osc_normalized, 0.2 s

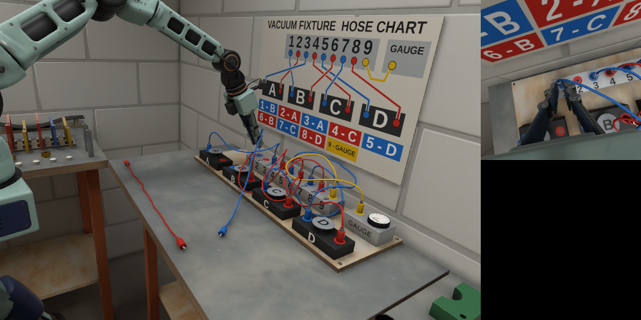R 769 2 961, 45 -9 -89, -20 -98 -1, 14. Base. Camera -4 -705 1287, 66 66 -36, 72 -69 6

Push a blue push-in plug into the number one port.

[0.002, -0.005, -0.037, 0.000, 0.000, 0.000, 1.00, 0.000, 0.000, 0.000]
